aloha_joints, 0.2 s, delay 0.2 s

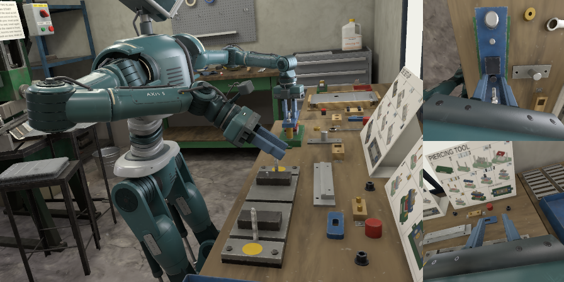R joints 111 87 -120 134 35 -51 -112, 469 -333 223, 81 1 -59, 1 -100 -1, 38. L joints 65 73 -73 106 81 -84 -73, 415 374 108, 1 -1 -100, 97 -26 1, 25. Torso joints 461. Base. Camera 579 -1086 502, -32 90 -31, 95 29 -12
[1.133, 1.279, -1.278, 1.858, 1.417, -1.467, -1.267, 0.23, 1.929, 1.523, -2.098, 2.339, 0.614, -0.888, -1.957, 0.35, 0.461, 0.000, 0.000, 0.000]

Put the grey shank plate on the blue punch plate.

[1.270, 1.155, -1.302, 1.827, 1.337, -1.632, -1.132, 0.39, 1.928, 1.521, -2.099, 2.338, 0.611, -0.887, -1.954, 0.35, 0.462, 0.000, 0.000, 0.000]
